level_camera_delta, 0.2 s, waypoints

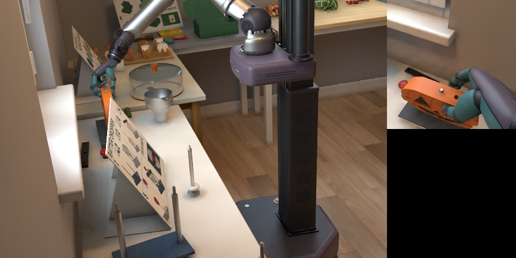R -399 735 1976, 11 90 -43, -97 0 -25, 30, tips 15 24 124, 24 69 125, 6 69 125, -10 42 56, -22 42 51. Base. Camera 1668, -3 42 91, 100 8 0

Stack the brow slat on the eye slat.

R500501500500500500519t500490500i500510500m500510500r500499504l500498504 B500500500
